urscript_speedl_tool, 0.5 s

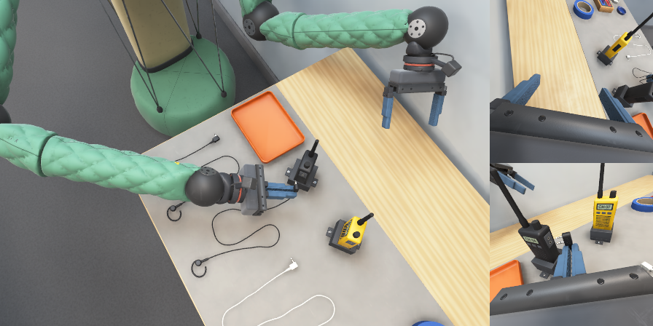R 101 809 237, 95 32 3, 6 -8 -100, 4. L 386 747 392, 1 68 -73, -99 -10 -11, 110. Camera 901, -1 93 36, 100 1 0

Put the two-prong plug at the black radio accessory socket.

speedl(in_tool([0.002, -0.021, 0.022, -0.21, 0.04, 0.11]), a=5) # right
rq_move(255) # right
speedl(in_tool([0.000, -0.001, 0.000, 0.00, 0.00, 0.00]), a=5) # left
rq_move(0) # left
